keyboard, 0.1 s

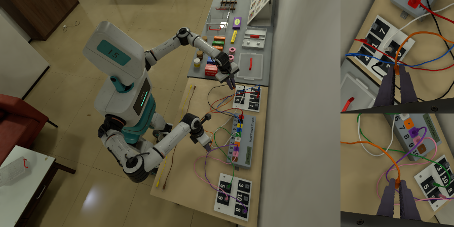R 36 968 350, 26 95 -15, 50 -26 -83, 11. L 236 984 756, 32 95 -2, -86 28 -42, 11. Base. Camera 1129, -15 85 51, 99 17 0

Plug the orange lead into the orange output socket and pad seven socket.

R> d19 r4 w8 i2 e2 l3 x11 L> d17 r3 s11 k3 q2 l2 x10
